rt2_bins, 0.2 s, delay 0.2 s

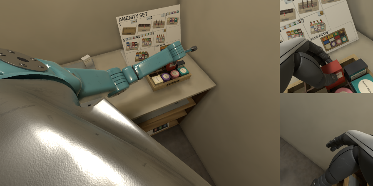R 138 -320 731, 0 0 -100, 88 -48 0, 96, tips 15 -12 123, 21 106 124, 4 106 125. L 621 245 961, 36 -19 -91, -46 -89 1, 21, tips 16 -28 124, 24 -64 126, 6 -65 125. Base. Head 40 58. Camera 86 44 1469, 40 34 -85, 65 -76 0

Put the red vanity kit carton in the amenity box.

0 128 128 128 128 128 128 0 128 128 128 128 128 128 128 128 128 128 126 126 128 128 128 238 128 128 128 128 128 128 128 128 128 128 128 128 128 128
